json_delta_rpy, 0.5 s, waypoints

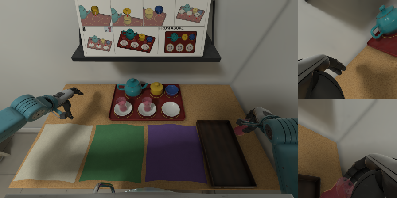R 375 -412 122, 10 -7 -99, 81 -58 12, 42, tips 15 17 124, 21 74 125, 4 74 125. L 493 358 93, 17 -1 -99, -98 9 -17, 96, tips 16 18 119, 21 -111 121, 4 -112 122. Base. Head 0 52. Camera 124 0 615, 61 0 -79, 0 -100 0

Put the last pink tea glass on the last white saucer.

{"right": {"position": {"x": 95.4, "y": 177.0, "z": -2.6}, "rotation": {"roll": 0.2, "pitch": -0.1, "yaw": 22.9}, "grip": 0.28, "thumb": {"thumb_x": 0.9, "thumb_y": 10.4, "thumb_z": -1.8}, "index": {"index_x": -0.3, "index_y": -6.5, "index_z": -1.1}, "middle": {"middle_x": 0.1, "middle_y": -4.6, "middle_z": -1.1}}, "left": {"position": {"x": 0.1, "y": 0.0, "z": 0.0}, "thumb": {"thumb_x": 0.1, "thumb_y": 0.0, "thumb_z": 0.0}, "index": {"index_x": -0.1, "index_y": 0.2, "index_z": 0.1}, "middle": {"middle_x": 0.0, "middle_y": 0.0, "middle_z": -0.1}}, "base": {"forward": -0.1, "left": 0.0, "turn_left": 0.0}}
